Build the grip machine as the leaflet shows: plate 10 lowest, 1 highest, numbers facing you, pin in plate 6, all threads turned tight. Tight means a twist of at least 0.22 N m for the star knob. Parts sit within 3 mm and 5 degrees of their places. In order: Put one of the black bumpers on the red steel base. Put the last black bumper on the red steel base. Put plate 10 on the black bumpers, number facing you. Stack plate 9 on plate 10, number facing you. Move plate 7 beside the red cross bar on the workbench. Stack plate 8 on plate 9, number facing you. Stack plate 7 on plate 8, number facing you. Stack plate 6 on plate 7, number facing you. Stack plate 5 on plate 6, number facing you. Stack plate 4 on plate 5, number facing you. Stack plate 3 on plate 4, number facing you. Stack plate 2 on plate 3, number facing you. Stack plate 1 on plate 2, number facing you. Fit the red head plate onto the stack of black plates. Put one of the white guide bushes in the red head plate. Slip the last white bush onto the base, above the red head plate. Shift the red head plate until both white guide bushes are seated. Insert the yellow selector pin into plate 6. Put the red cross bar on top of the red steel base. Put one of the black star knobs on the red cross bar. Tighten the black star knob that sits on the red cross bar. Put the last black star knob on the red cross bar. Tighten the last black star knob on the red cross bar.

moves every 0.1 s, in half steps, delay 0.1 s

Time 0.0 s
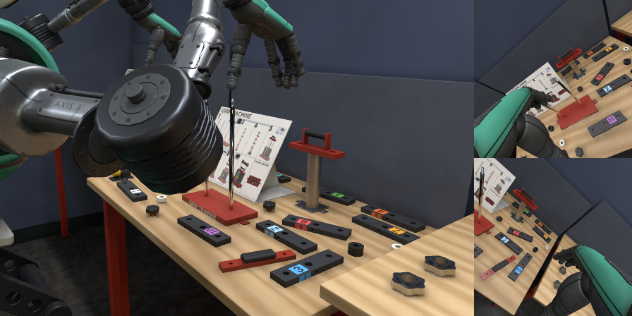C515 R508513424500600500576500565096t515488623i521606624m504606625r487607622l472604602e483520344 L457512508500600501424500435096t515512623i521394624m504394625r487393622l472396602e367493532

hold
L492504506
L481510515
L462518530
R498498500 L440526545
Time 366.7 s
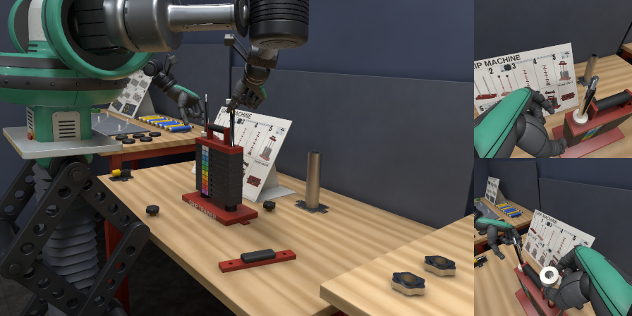C515 R497539538447580527542497591002t516534624i516559625m507544568r490542560l479540555e516487419 L467556577523585453419490442030t515484624i515422626m506456574r490460566l479461560e352498590

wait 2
Rt499501500i500498500
Rt500499500i500499500
Ri500501500
Rt500498500i500502500
Rt500498500i500502500
Rt500497500i500503500
Rt500491500i499509500m500500502r500500502l500500502
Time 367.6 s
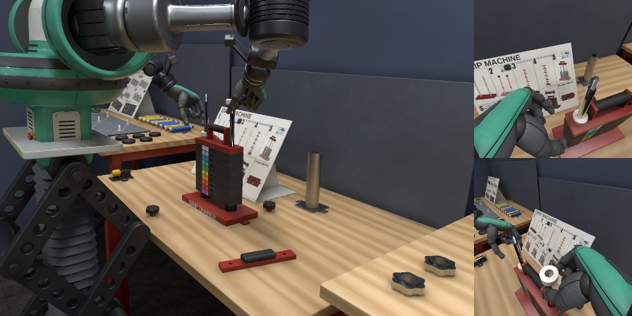C515 R497539537446580527542497591006t515532624i516562625m507544568r490542560l479540555e516487419 L467556577523585453419490442030t515484624i515422626m506456574r490460566l479461560e352498590

Rt500486500i499514500r500498503
Rt500486500i500514500m500500502r500498503
Ri500508500m500500502r500499503l500500502
Rm500499504
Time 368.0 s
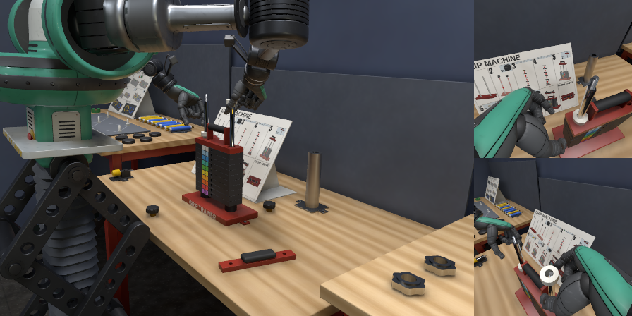C515 R497539538446580527542497591029t515517624i515577625m507544571r490540564l478540557e516487419 L467556577523585453419490442030t515484624i515422626m506456574r490460566l479461560e352498590

Ri500501500r500500502
hold
Rl501499501
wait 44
R500498500
R500494500498500498500
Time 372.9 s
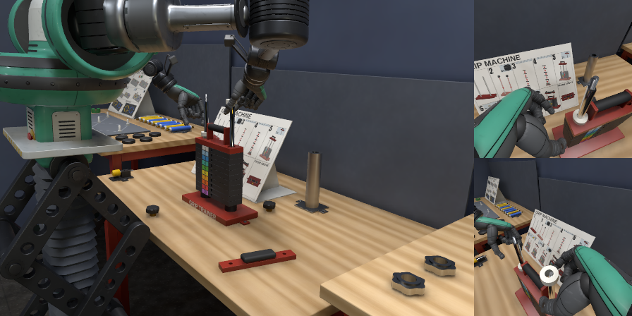C515 R497539538446580527542497591030t515515624i515578625m507543574r490540566l479539559e516487419 L467556577523585453419490442030t515484624i515422626m506456574r490460566l479461560e352498590

R500488500496500496500e500482504
R498482500494500492500e500470508
R498478500493500490500e498472508 Le500498500
R498474500493500488500
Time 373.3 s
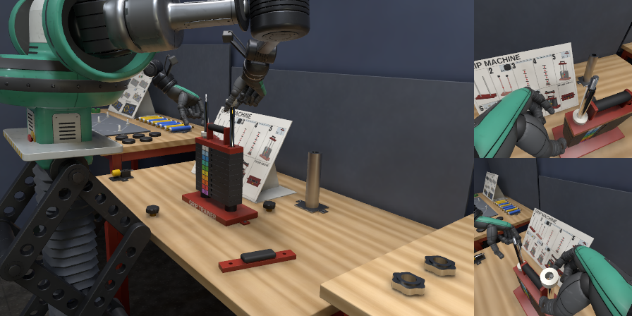C515 R497536537450583524542499591030t515515624i515578625m507543574r490540566l479539559e516483420 L467557577523585453419490442030t515484624i515422626m506456574r490460566l479461560e351499590

R498474500493500488500
R498488498494500492500
R500488500496500494500
hold
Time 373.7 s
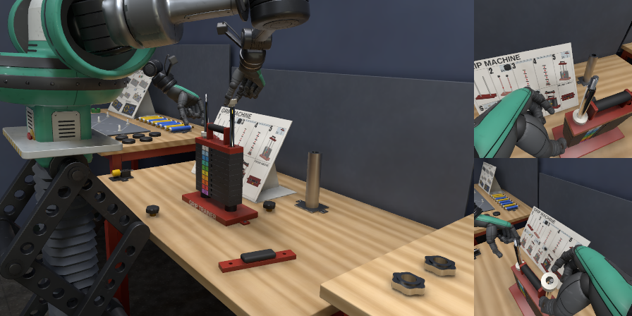C515 R497533537456587520542500591030t515515624i515578625m507543574r490540566l479539559e516479421 L467556577523585453419490442030t515484624i515422626m506456574r490460566l479461560e352498590

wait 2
Rt500503500i500497500
R498500500t500504500r500501500
Rt500507500i500493500m500500497r500501498l500500498
R498500500t500503500i500497500m500500501r500501500l500500501
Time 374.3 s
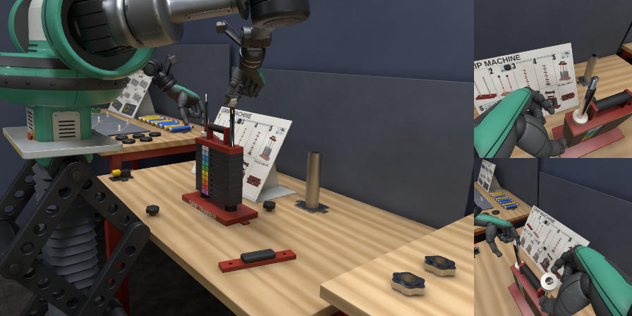C515 R497532537456588520542500591026t516518624i515575625m507543574r490540566l479539559e516479422 L467556577523585453419490442030t515484624i515422626m506456574r490460566l479461560e352498590

Rt500503500i500496500r500500501l500500501
Rt500503500i500496500
Ri500496500
Rt500503500i500496500
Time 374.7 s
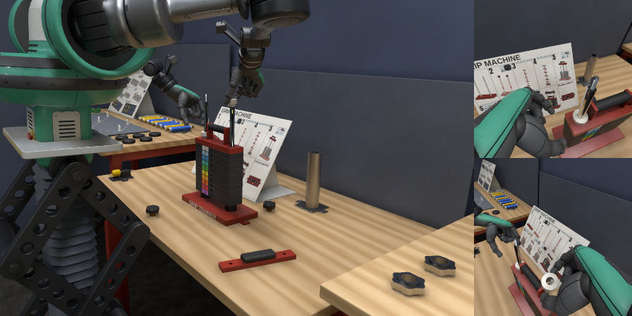C515 R497532537456588520542500591019t516522624i515570625m507543575r490540566l479539559e516479422 L467556577523585453419490442030t515484624i515422626m506456574r490460566l479461560e352498590

Rt499503500i499496500
Ri499496500
Rt499503500i500495500
Rt500503500i501495500
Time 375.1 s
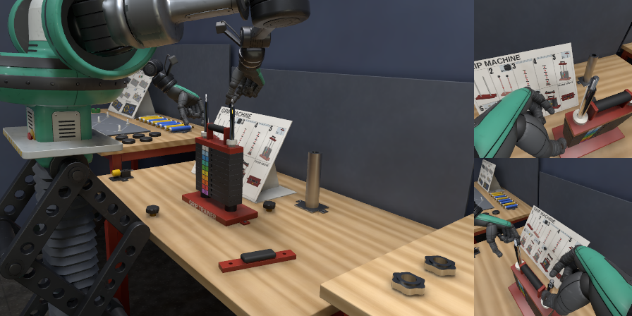C515 R497532537456588520542500591014t515526624i515565625m507543575r490540566l479539560e516479422 L467556577523585453419490442030t515484624i515422626m506456574r490460566l479461560e352498590

Rt500503500i500495500
Rt500503500i500495500
Rt500503500i500495500
Rt500504500i501495500
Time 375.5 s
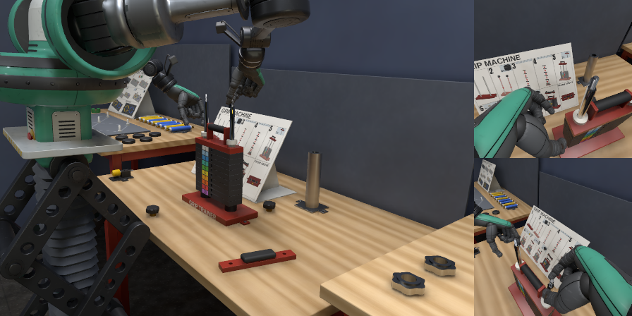C515 R497532537456588520542500591007t515529624i516559626m507543575r490540566l479539560e516479422 L467556577523585453419490442030t515484624i515422626m506456574r490460566l479461560e352498590

Rt500504500i501494500
Rt500504500i500499499
Rt500504500i500500499
Rt500504500
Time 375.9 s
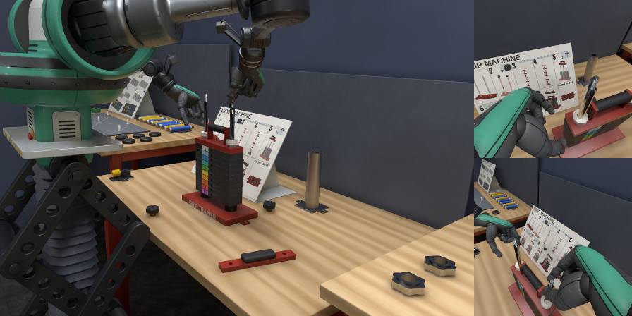C515 R497532537456588520542500591001t515534624i516557626m507543575r490540566l479539560e516479422 L467556577523585453419490442030t515484624i515422626m506456574r490460566l479461560e352498590

Rt500504500
Rt500504500
Rt500504500
Rt500504500
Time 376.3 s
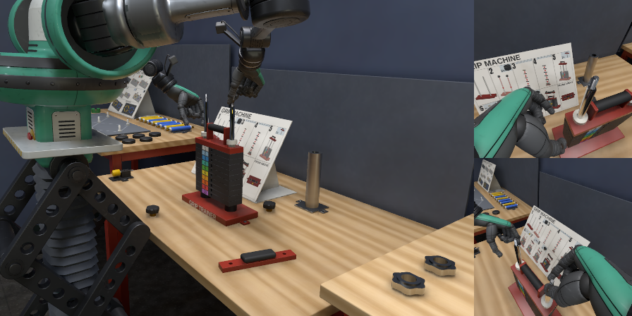C515 R497532537456588520542500591000t515539624i516558626m507543575r490540566l479539560e516479422 L467556577523585453419490442030t515484624i515422626m506456574r490460566l479461560e352498590

R500494498t500501499i500497499m500500499 L500496504
R502484498t500503499i501495499m500500498r500500498l500500498 L501488512
R508472496m500500497r500500497 L503476526
R518458491i501494498m500500497r500500497l501500497 L506464540
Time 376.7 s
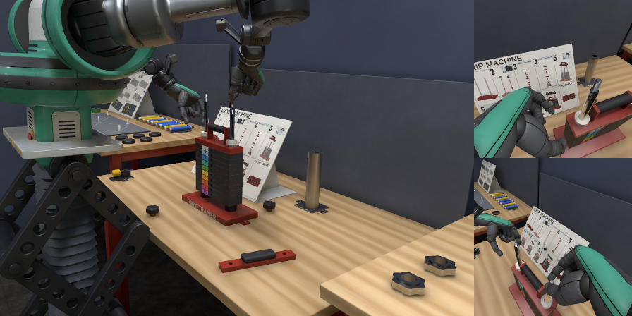C515 R498530537456588520542500591000t515540624i516556626m507543573r490540564l478539558e516478421 L467554579523585453419490442030t515484624i515422626m506456574r490460566l479461560e351498590

R520452491500502498500t500501499i500498499m500500499r500500499l500500499 L508458544
R506456496498506496500t500498500i499503500m500500502r500500502l500500502 L506466536
R482468505496510492500t500493501i499507501l500500502 L503478524
R453486517493516486500t500487501i499512501r500500502e494454530 L501490512
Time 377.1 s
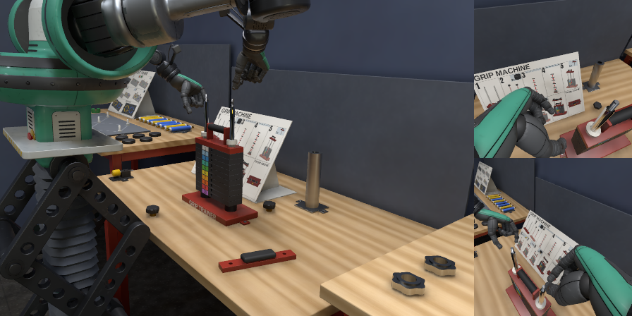C515 R499521536459589521545500589000t515539624i516557625m507543573r490540565l478539559e515474420 L469547587523585453419490442030t515484624i515422626m506456574r490460566l479461560e352497590

R431502524491520482500t500483500i499515500l501500501e491444553
R419516526489522481500t500486500i499512500e488444575
R419532522485526479500
R423546518481532475500i500503500 L500498500
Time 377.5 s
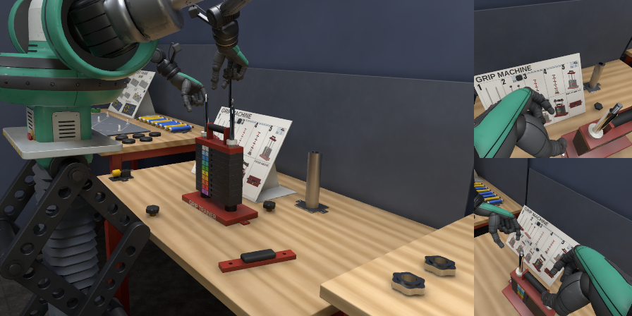C515 R484525541475595517559501581021t515521624i515572625m507543574r490540566l479539559e513463434 L468547587523585453419490442030t515484624i515422626m506456574r490460566l479461560e352497590

R431560514479536473500
R443574511477538473500e452478643
R456576508479534477500e449494629
R472560508485522485500e459506592
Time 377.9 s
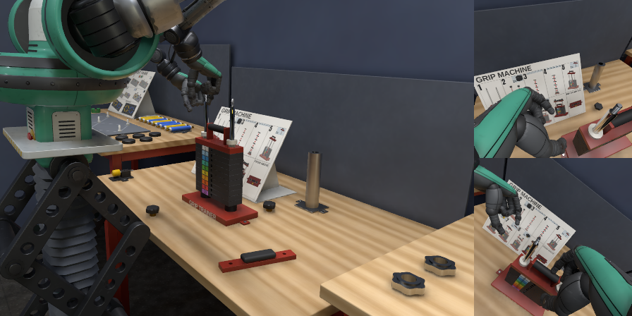C515 R473540543496600505578500563023t515520624i515573625m507543574r490540566l479539559e504459462 L469547587523585453419490442030t515484624i515422626m506456574r490460566l479461560e352497590

R484540505492512492500
R494520500496506496500
hold
hold
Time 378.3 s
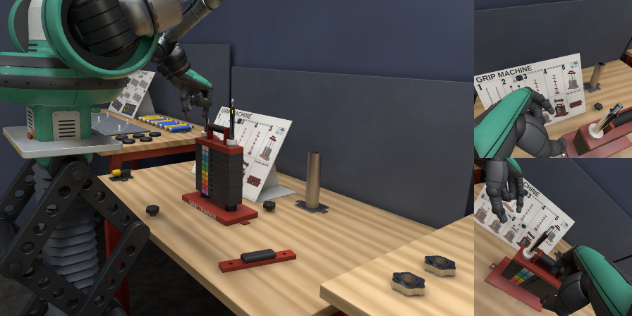C515 R472545543500600501581499558023t515520624i515573625m507543574r490540566l479539559e501460469 L469547587523585453419490442030t515484624i515422626m506456574r490460566l479461560e352497590

hold
R500498500i500501500m500500501
Rt500494501i500508501m499501508r500499503
Rt500483502i502519502m498510531r499499520l501496509
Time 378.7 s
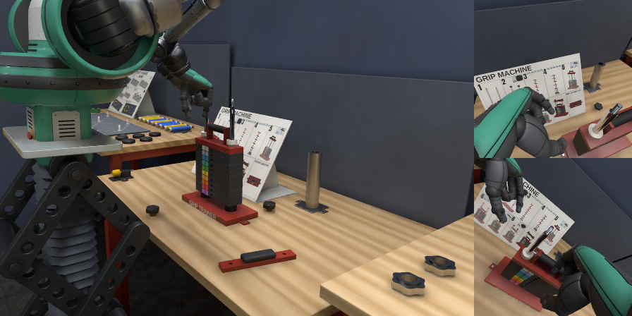C515 R472545543500600501581499558026t515519625i515576626m506543576r490540567l479539559e501460469 L469547587523585453419490442030t515484624i515422626m506456574r490460566l479461560e352497590

Rt500475500i504526500m497538546r497521547l499505533
Rt500475497m498559538r497549551l495534547
Ri504512497m500551518r498560531l491564531
Rm501523502r500545507l493554509
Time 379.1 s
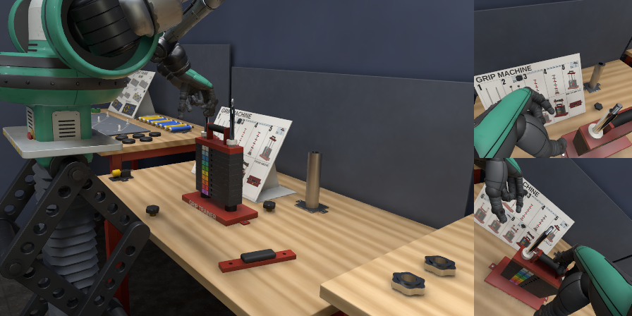C515 R472545543500600501581499558094t515490624i519601626m504598626r487584624l474573610e501460469 L469547587523585453419490442030t515484624i515422626m506456574r490460566l479461560e352497590

Rm500508499l498531493
Rm500503500r500509498l500511495
Rl501505497
hold
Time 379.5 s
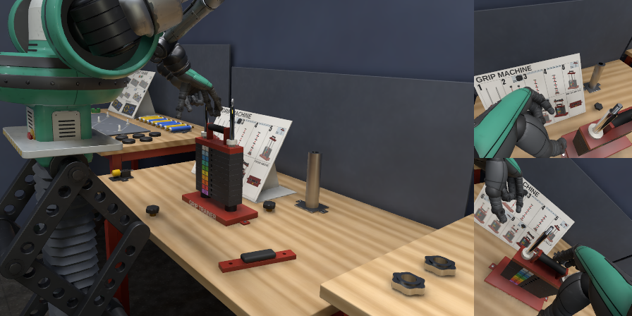C515 R472545543500600501581499558096t515488623i521603625m504606626r487606621l472603603e501460469 L469547587523585453419490442030t515484624i515422626m506456574r490460566l479461560e352497590

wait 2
R502500502t500508502i500498501m500497500r500496500l500497502
R504502504t500514502i500492501m500491500r500491500l500492504
R508504506t500516501i500490500m500489500r500488500l500490505
R512504507t500511500i500490499m500489500r500488500l500491504
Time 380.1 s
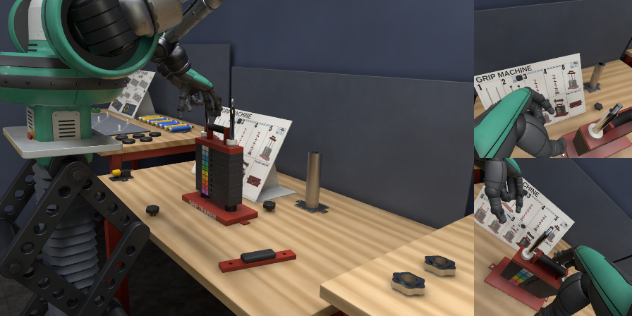C515 R472545544500600501581499558085t515498625i521597626m504600626r487600621l472597606e501461469 L469547587523585453419490442030t515484624i515422626m506456574r490460566l479461560e352497590

R514504507t500509499i500492499m500488499r500488500l500490502
R514504507t500511500i500489500m500488500r500488500l500488501
R513504509t500513500i500488500m500488500r500488500l500488500
R513502509t500510500i500488500m500488500r500488500l500496500
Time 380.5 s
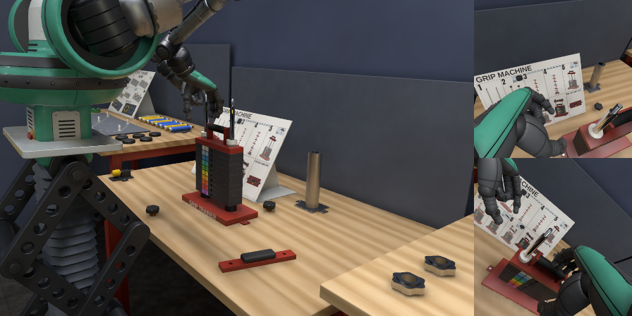C515 R475546545500600501581499558057t515512624i521583625m504584625r487584621l472582609e502462469 L469547587523585453419490442030t515484624i515422626m506456574r490460566l479461560e352497590

R513504509t500502500i500499500m500499500r500495500l500499500
R512504507t501513497i500493499m500497499r500496500l500497500
R512504507498498500500t500502500i500497500m500496500
R515502509t501508499i500494500m500495500
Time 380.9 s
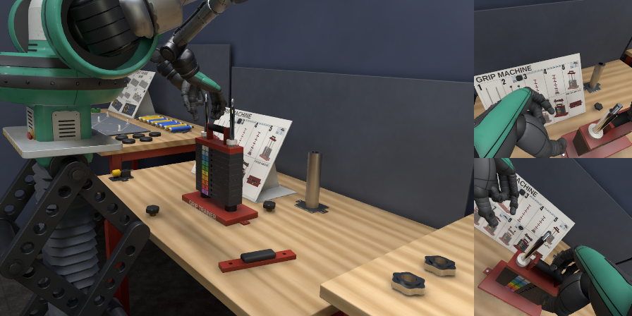C515 R478547547500600501581500558037t515524623i521574625m504577625r487575622l472577609e502463469 L469547587523585453419490442030t515484624i515422626m506456574r490460566l479461560e352497590

R515504509t500495501i500500501m500499500
R513504509i500501500m500499500
R512504507
R512504507
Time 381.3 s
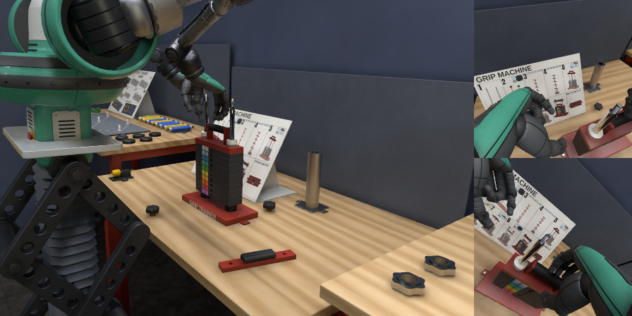C515 R481548549500600500581500559037t515521624i521573625m504574625r487574622l472576609e503464469 L469547587523585453419490442030t515484624i515422626m506456574r490460566l479461560e352497590

R515504509
R515504509
R512504507e510520497
R512506507e512526497
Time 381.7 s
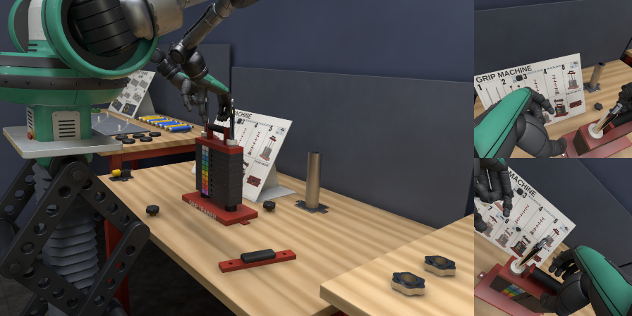C515 R484549551500600500581500559038t515520624i521573625m504573625r487574622l472576609e504466469 L469547587523585453419490442030t515484624i515422626m506456574r490460566l479461560e352497590

R510514505
R506520506
R502530502
R500536500e506532506
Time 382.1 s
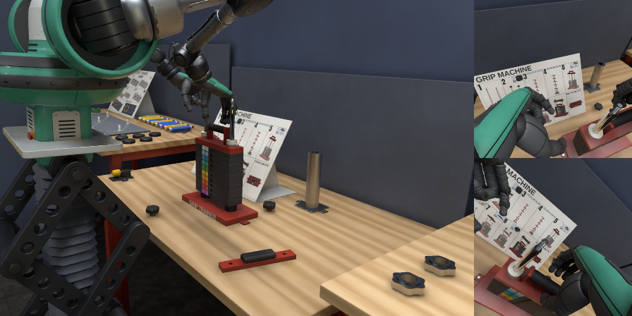C515 R485552552500600500581500559038t515520624i521573625m504573625r487574622l472576609e505470470 L469547587523585453419490442030t515484624i515422626m506456574r490460566l479461560e352497590

R500538498e510546503
R500534498t500502500i500498500m500498500r500497500l500497500
R500524500t500505500i500495500m500496500r500495500l500495500
R500512500m500496500r500495500l500495500
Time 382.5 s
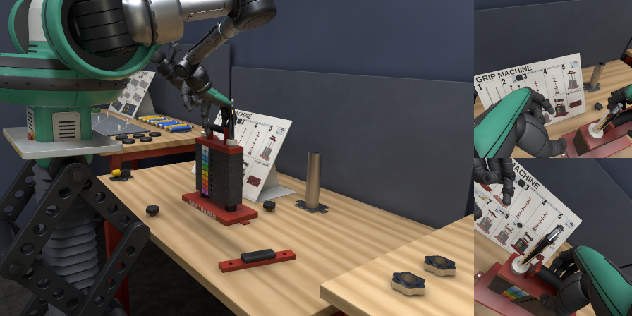C515 R485560552500600500581500559036t515521624i521572625m504572625r487572622l472574609e506477471 L469547587523585453419490442030t515484624i515422626m506456574r490460566l479461560e352497590

R500506500t500504500i500495500m500496500r500495500l500495500
Rt500504500i500495500m500496500r500495500l500495500
Ri500495500m500496500r500495500l500495500
Rt499504500i500495500m500496500r500495500l500495500
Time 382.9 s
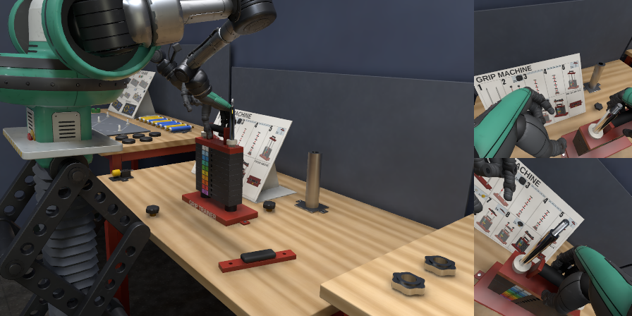C515 R485561552500600500581500559024t516527624i521565625m504567625r487565622l472567609e506478471 L468547587523585453419490442030t515484624i515422626m506456574r490460566l479461560e352497590

Rt499504500i500495500m500496500r500495500l501499500
Rt500504500i500495500m500496500r500495500
Rt500504500i500495500m500495500r500495500
Rt500504500i500495500m500495500r500495500
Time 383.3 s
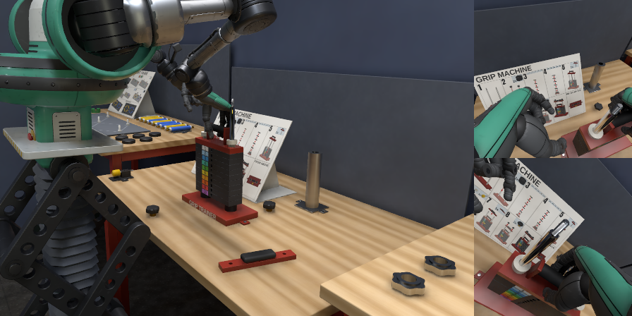C515 R486561552500600500581500559014t515532624i521559625m504562625r487559622l473566609e506478471 L469547587523585453419490442030t515484624i515422626m506456574r490460566l479461560e352497590

Rt500504500i500495500m500495500r500495500
Rt500504500i500499500m500495500r500495500
Rt500504500i500500499m500495500r500495500
Rt500504500m500495500r500500499
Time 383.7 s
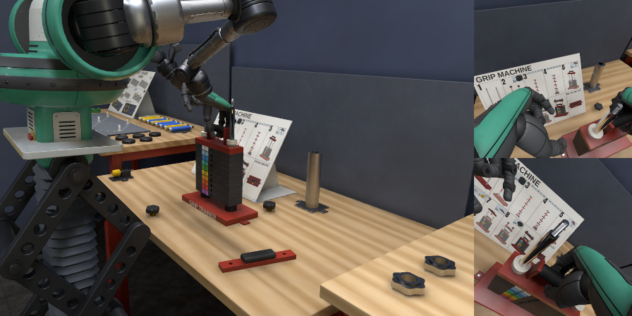C515 R486561552500600500581500559005t515536624i521557626m504555625r487554622l473566609e506478471 L469547587523585453419490442030t515484624i515422626m506456574r490460566l479461560e352497590

Rt500504500m500496500
Rt500504500
Rt500505498i500497499m500499499r500499500
Rt502517493i500490497m500496498r501498499l500499500
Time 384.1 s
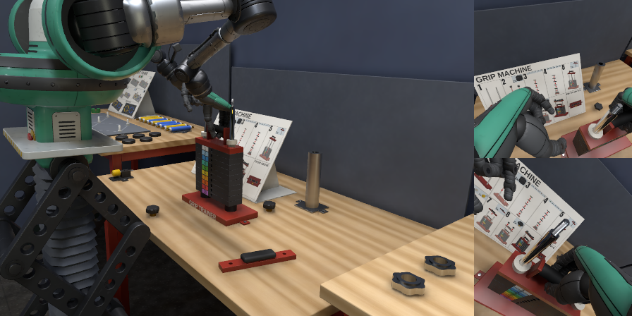C515 R485561552500600500581500559000t515541624i521558625m504551625r487555622l473566609e506478471 L469547587523585453419490442030t515484624i515422626m506456574r490460566l479461560e352497590

Rt504528486i499484494m500493496r501495498l500498500
Rt504529484i499483493m500492496r501494498
Rr500495498l500497499
Rt503527486i499484493l501497499
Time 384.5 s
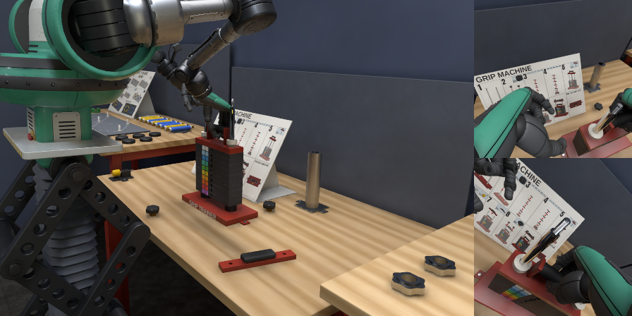C515 R486562552500600500580500559000t516545622i522555624m503548624r488553621l472565609e506478471 L469547587523585453419490442030t515484624i515422626m506456574r490460566l479461560e352497590

R500492500t503526486
hold
hold
R498488502
hold
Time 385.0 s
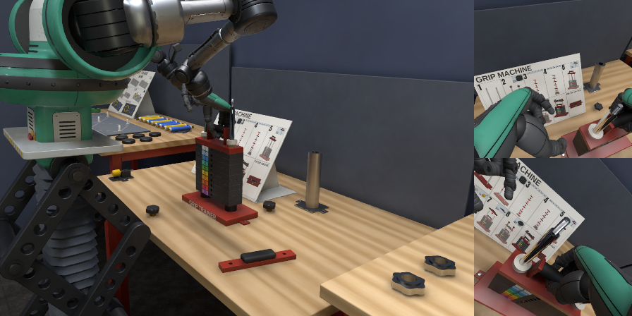C515 R486562552500600500580500559000t516545622i523554624m503548623r487552621l473565609e506478471 L469547587523585453419490442030t515484624i515422626m506456574r490460566l479461560e352497590

R498486500
R500484500
hold
hold
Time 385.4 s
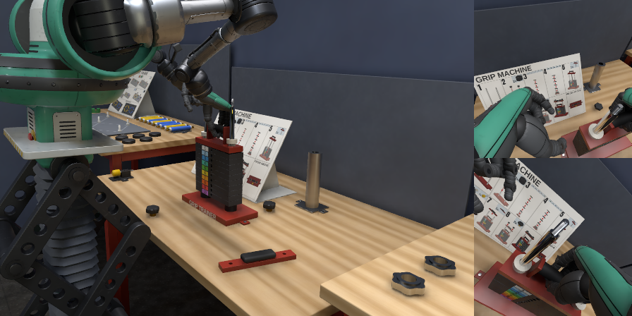C515 R486561552500600500581500559000t516545622i523555624m503548623r487552621l473564609e506478471 L469547587523585453419490442030t515484624i515422626m506456574r490460566l479461560e352497590

hold
R500490498500500500500
hold
R500490498t501526487i497484493
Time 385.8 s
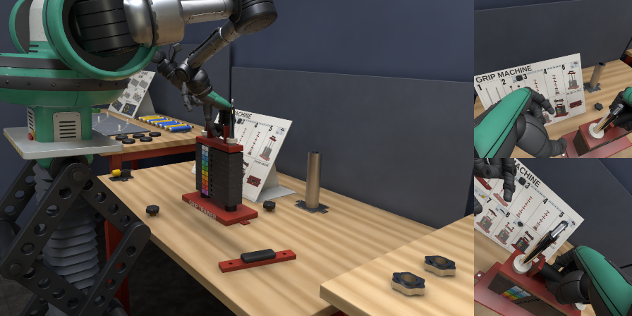C515 R486561552499600500581501559000t516545622i523555624m503548623r487552621l473564609e506478470 L469547587523585453419490442030t515484624i515422626m506456574r490460566l479461560e352497590

hold
hold
R498490496
R496490494
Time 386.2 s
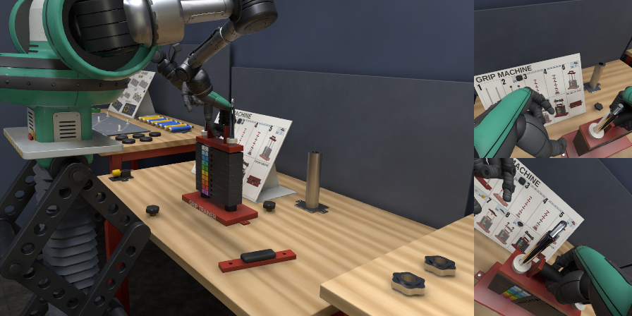C515 R486560552499600500581501559000t516544623i523555624m503548623r487552621l473564609e506478470 L469547587523585453419490442030t515484624i515422626m506456574r490460566l479461560e352497590

hold
hold
R500492498
R502492500
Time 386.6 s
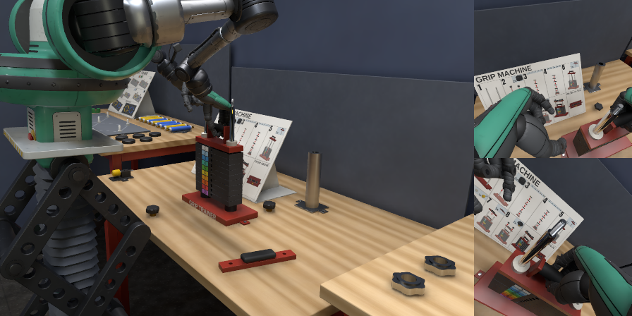C515 R486560552499600500581501559000t516544622i523554624m503548623r487552621l473564609e506478470 L469547587523585453419490442030t515484624i515422626m506456574r490460566l479461560e352497590

hold
R502490502
R500490502
R498490500
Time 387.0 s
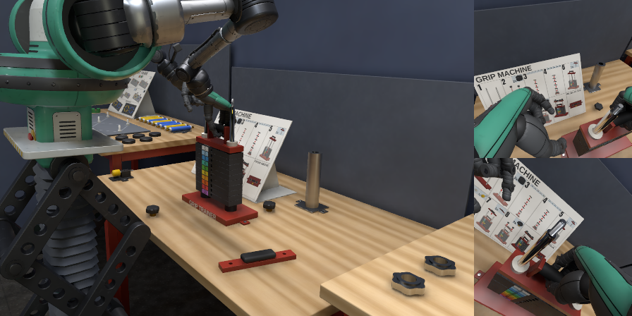C515 R486561552499600500581501559000t516544623i523554624m503548623r487552621l473564609e506478470 L469547587523585453419490442030t515484624i515422626m506456574r490460566l479461560e352497590

R496490498
R496490498
R496490496
R496490496t501525487i497483492m501494496r501496499l502498500
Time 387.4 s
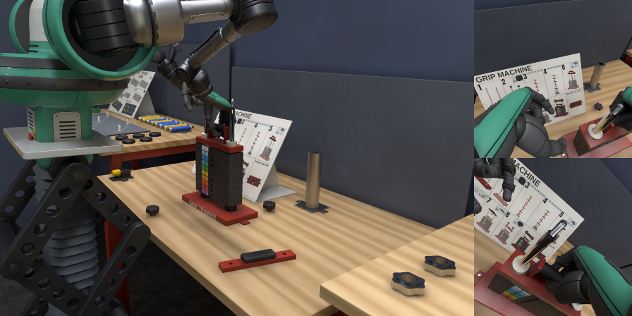C515 R486561552499600500581501559000t516544622i523555624m503548623r487552621l473564609e506478470 L469547587523585453419490442030t515484624i515422626m506456574r490460566l479461560e352497590

hold
R500490498
Ri501485494r501495498
R500490498
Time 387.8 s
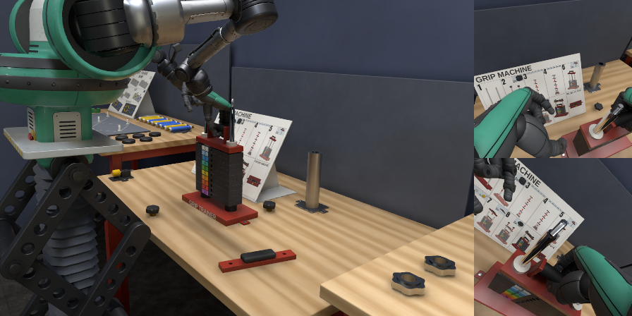C515 R486561552499600500580501559000t514545622i519555624m503547623r488552621l473564609e507478470 L469547587523585453419490442030t515484624i515422626m506456574r490460566l479461560e352497590

hold
Ri498483492m502494497l500498499
hold
hold
